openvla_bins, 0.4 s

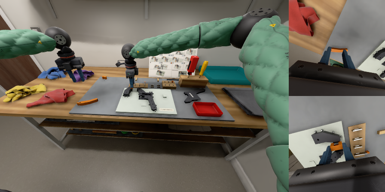R -83 -82 667, 0 78 63, 6 -63 78, 35. L -385 -97 564, -1 78 63, 98 -12 15, 36. Base. Head 3 38. Camera 435, 0 -78 -63

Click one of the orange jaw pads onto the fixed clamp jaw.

128 130 129 128 128 128 57 128 128 128 128 128 128 83 128 128 128 128 128
